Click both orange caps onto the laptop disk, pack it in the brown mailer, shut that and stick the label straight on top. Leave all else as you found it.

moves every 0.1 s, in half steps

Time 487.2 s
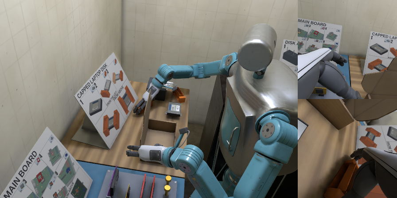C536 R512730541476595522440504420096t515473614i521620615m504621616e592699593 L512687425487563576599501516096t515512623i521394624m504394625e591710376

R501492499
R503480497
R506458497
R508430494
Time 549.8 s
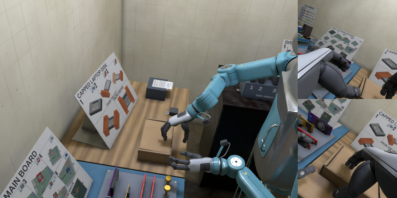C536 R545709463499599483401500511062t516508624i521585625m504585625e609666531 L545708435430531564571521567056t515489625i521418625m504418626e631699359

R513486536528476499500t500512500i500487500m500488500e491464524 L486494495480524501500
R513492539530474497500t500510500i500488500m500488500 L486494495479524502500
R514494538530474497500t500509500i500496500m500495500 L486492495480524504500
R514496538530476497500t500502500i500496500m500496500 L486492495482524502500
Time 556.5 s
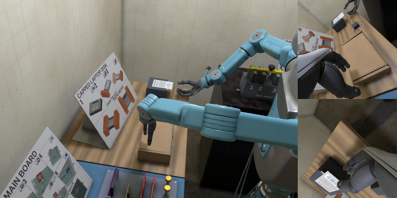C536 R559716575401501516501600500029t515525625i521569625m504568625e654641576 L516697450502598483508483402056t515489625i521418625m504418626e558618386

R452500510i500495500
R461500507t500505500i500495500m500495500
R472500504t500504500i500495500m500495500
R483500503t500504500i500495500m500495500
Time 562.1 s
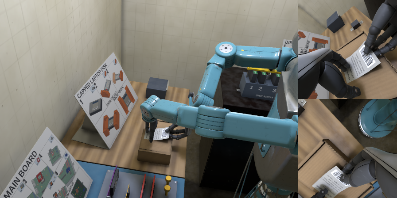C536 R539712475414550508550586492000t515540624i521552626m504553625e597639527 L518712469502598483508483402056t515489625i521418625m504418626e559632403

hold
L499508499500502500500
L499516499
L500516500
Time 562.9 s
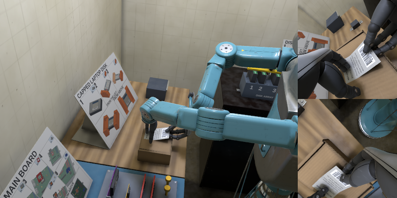C536 R539712475414550508550586492000t515540624i521552626m504553626e597639527 L518713469501599484507484402054t515489625i521420625m504420625e559634403

Li500496501m501497501
Lm500497501
Li500496501m500496501
Li500495501
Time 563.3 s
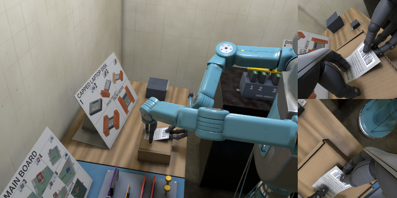C536 R539712475414550508550586492000t515540624i521552626m504553626e597639527 L518713469501599484507484402055t515489625i521420626m504419625e559634403

Li500495500
Rt501502499
Rt500501500i500499500 Li499494500m500496501
Rt500499500i500501500m500501500
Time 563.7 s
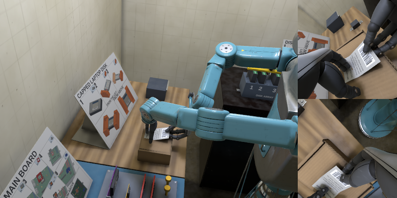C536 R539712475414550508550586492000t515539624i521552626m504553626e597639527 L518713469501599484507484402056t515489625i521419626m504418625e559634403

Rt500499500i500502500m500502500 Li499494500
Rt500498500i500503500m500503500
Rt500497500i500503500m500503500
Rt500494500i500508500m500505500 Li500494500m499496501
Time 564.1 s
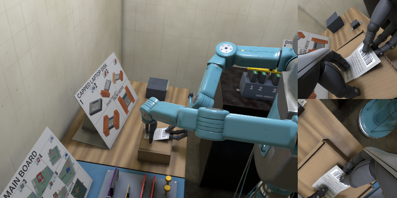C536 R539712475414550508550586492003t515537625i521555626m504556626e597639527 L518713469501599484507484402056t515489625i521418626m504418625e559634403

Rt500494500i500510499m500506500
Ri500510499m500506500
Ri500503500m500506500
Ri500499500
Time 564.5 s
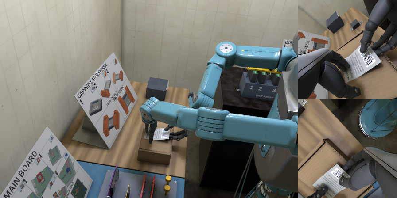C536 R539711475414550508549587492015t515532625i521565625m504559625e597639527 L518713469501599484507484402057t515489625i521418626m504418625e559634403

Rm500506500 Lm500496501
Rm500506501 Li500495499
Rm500507502
Rm500507502
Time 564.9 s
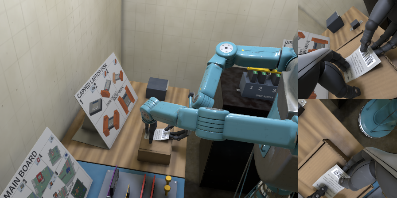C536 R539711475414550508550587492014t515532625i521563625m504560624e597638527 L518713469501599484507484402058t515489625i521415625m504418625e559634403

Rm500508502 Li500498500
Rm500508503
Rm500508503 Li500500501
Rm500509503
R503506500 Li500501501
R506506500
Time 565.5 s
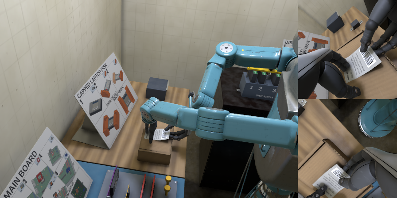C536 R539711474414550508549587492015t515532625i521563625m504561625e597638527 L518713469501599484507484402058t515489625i521415625m504417625e559634403

R507506501 Li500502500
R510506501m499509503 L501512496m500496501
R511506500
R513506498 Li501503500
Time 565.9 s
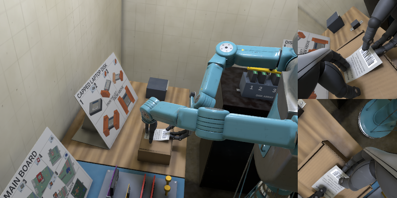C536 R541711475414550508550587492016t515532625i521563625m504563626e598638528 L518713469501599484507484402058t515489625i521416625m504417625e559634403

R511504497
R508502497
R506502497m500503501 Li500502500m500497502
Rm500502500
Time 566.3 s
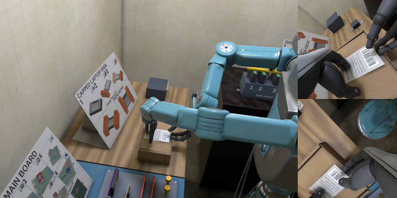C536 R543711474414550508550586492018t515532625i521563625m504567627e598638528 L518713469501599484507484402057t515489625i522418625m504417625e559634403

Rm500501500 Li499500500
Rm500500499 Li499499500
Rm500499500
Rm500498500 Li500499500
Rm500497500
R497502500m500497499
hold
Lm500497501
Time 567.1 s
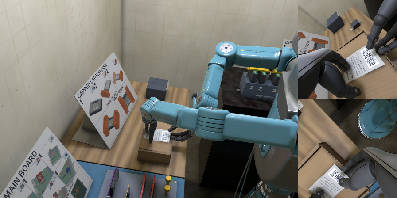C536 R543712474414550508550586492016t515531625i521563625m504563625e598639528 L518713469501599484507484402057t515489625i521418625m504417625e559634403

Rm500499500
hold
R503500500t500494500i500505500m500505500
R513498498t500489500i500511500m500511500e499490501
R524494498t500484500i500516500m500516500
R534492496
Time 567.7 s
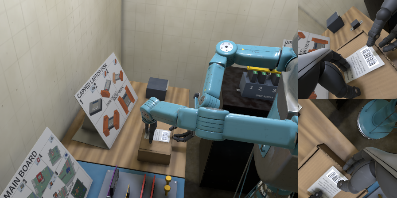C536 R546711474414550508550587492036t515522625i521573625m504573626e598637528 L518713469501599484507484402057t515489625i521418625m504417625e559634403

R538490497 L503504494
R540488499 L504492496
R536484509 L518486495m501498501
R531478526 L542484493m501501500e495468468
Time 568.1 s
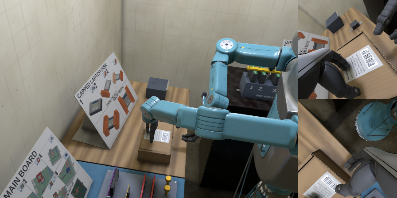C536 R553709473414550508550586492049t515515625i521579625m504579626e599635531 L519712468501599483507483402058t515489625i521418625m504415626e558631401

R524476539 L549496494m500502499e496476466
R517474546 L537516496m500503499
R515476549 L518526498
R515474549 L507520498
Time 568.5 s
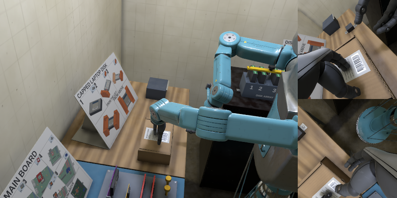C536 R559703483414550508550586492050t515515625i521579625m504579626e603631541 L527713467501599483507483402056t515489625i521418625m504418625e558629397

R516474548 L504510498
R516474548 L503510497
R513478542 L503502497m500499500
R510484531 L506490497
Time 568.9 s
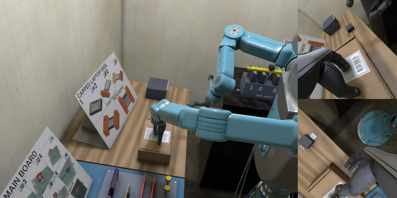C536 R562697493414550508550586492050t515515625i521579625m504579626e610626550 L528714467501599484507483402056t515489625i521418625m504419625e558629397

R506490520 L520480496m500498500
L542478493m500499500
L549496491
L535520494
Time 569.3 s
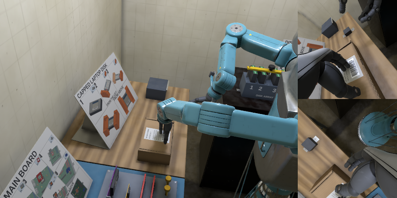C536 R563696495414550508550586492050t515515625i521579625m504579626e611625552 L535711466501599483507483402057t515489625i521418625m504417625e558622394

L517530499
L507522501
L503510500m500500501
hold
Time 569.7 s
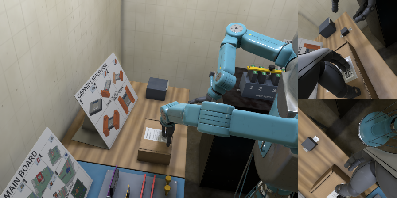C536 R563696495414550508550586492050t515515625i521579625m504579626e611625552 L537714466501599484507484402055t515489625i521419625m504418625e558623395

L501500499i500498500
L501484499
L490466490
L468454476
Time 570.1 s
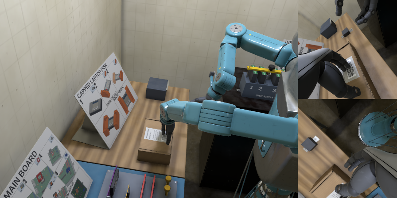C536 R563696495414550508550586492050t515515625i521579625m504579626e611625552 L535709465501599483507483402057t515489625i521417625m504418626e558621394

L451452465
L440448458
L436444454
L436442454
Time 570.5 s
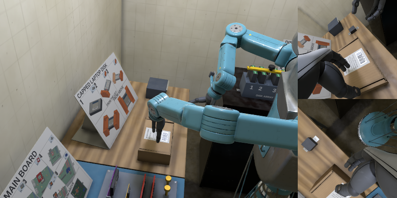C536 R563696495414550508550586492050t515515625i521579625m504579626e611625552 L525700457502599483507483402057t515489625i521417625m504418626e558619386

L443448461
L456462470
L474478481
hold
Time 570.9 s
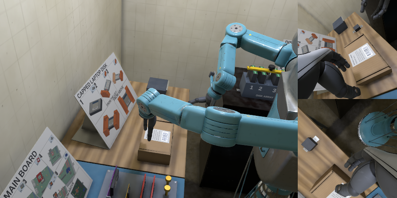C536 R563696495414550508550586492050t515515625i521579625m504579626e611625552 L515691450502599483507483402057t515489625i521417625m504418626e558619383

L499498499
hold
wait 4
R501498501 L501500501
hold
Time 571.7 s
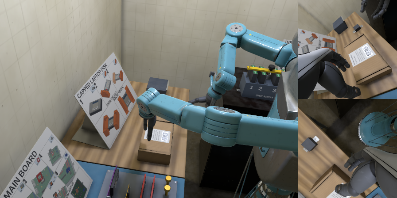C536 R563696495414550508550586492050t515515625i521579625m504579626e611625552 L515691450502598483507483402057t515489625i521417625m504418626e558619383

R500500500
hold
hold
hold
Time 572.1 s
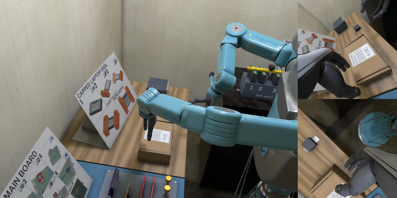C536 R563696495414550508550586492050t515515625i521579625m504579626e611625552 L515691450502598483507483402057t515489625i521417625m504418626e558619383

hold
hold
hold
hold
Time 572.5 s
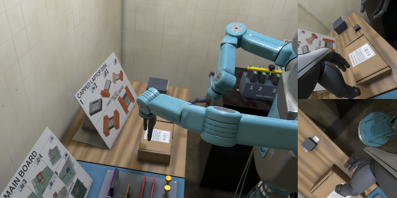C536 R563696495414550508550586492050t515515625i521579625m504579626e611625552 L515691450502598483507483402057t515489625i521417625m504418626e558619383

done
